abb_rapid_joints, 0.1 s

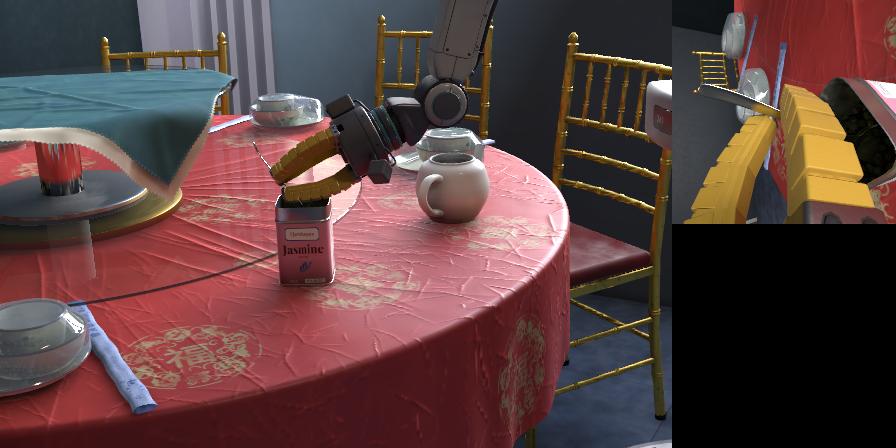R joints 5 68 97 -51 57, 713 -56 900, 92 -8 -40, -38 -51 -77, 13. Torso joints 549. Camera 915 1210 1254, -20 -93 -31, -97 23 -5
MoveAbsJ [5.0,67.7,96.6,-51.1,57.5], vmax, fine, tool0;
g_MoveTo 13.3;
Set_torso [549.2];

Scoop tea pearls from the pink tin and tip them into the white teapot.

MoveAbsJ [5.0,65.4,93.9,-39.5,57.5], vmax, fine, tool0;
g_MoveTo 9.5;
